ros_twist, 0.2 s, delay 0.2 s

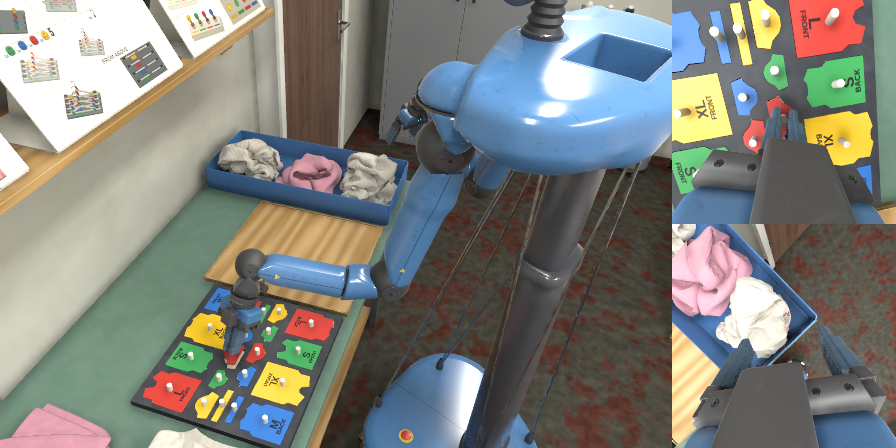R 517 -308 227, 41 -9 -91, -21 -98 0, 94. L 375 561 56, -2 39 -92, 100 6 0, 11. Base. Camera -355 1058 1105, 51 -60 -62, -75 -66 2

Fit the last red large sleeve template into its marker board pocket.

right_twist: {linear: {x: 0.000, y: 0.000, z: 0.000}, angular: {x: 0.00, y: 0.00, z: 0.00}}
right_gripper: {position: 0.094}
left_twist: {linear: {x: 0.001, y: 0.001, z: -0.028}, angular: {x: 0.00, y: 0.00, z: 0.00}}
left_gripper: {position: 0.000}
cmd_vel: {linear: {x: 0.000, y: 0.000}, angular: {z: 0.00}}
